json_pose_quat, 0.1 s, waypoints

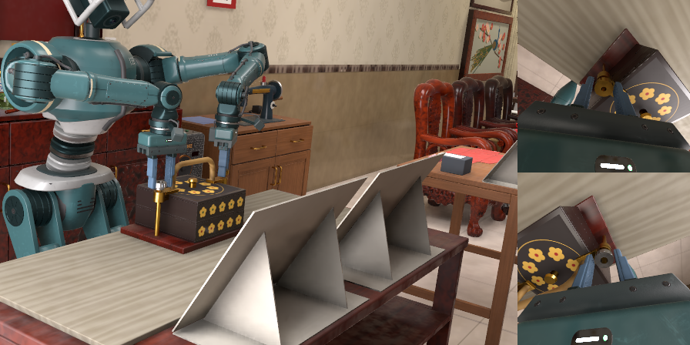R 420 -129 1002, 0 0 -100, -23 -97 0, 36. L 421 121 999, -1 0 -100, 47 -88 0, 36. Base. Camera 1483 -1350 1406, -53 82 -22, 83 56 9
{"right": {"position": [0.420, -0.129, 1.002], "rotation": [0.001, -0.993, 0.114, 0.000], "gripper": 0.036}, "left": {"position": [0.421, 0.121, 0.999], "rotation": [0.000, -0.970, -0.244, 0.003], "gripper": 0.036}, "base": [0.000, 0.000, 0.000]}

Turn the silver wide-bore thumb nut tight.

{"right": {"position": [0.419, -0.130, 1.002], "rotation": [0.001, -0.991, -0.133, 0.000]}, "left": {"position": [0.421, 0.120, 0.999], "rotation": [0.001, -0.880, -0.475, 0.003]}}
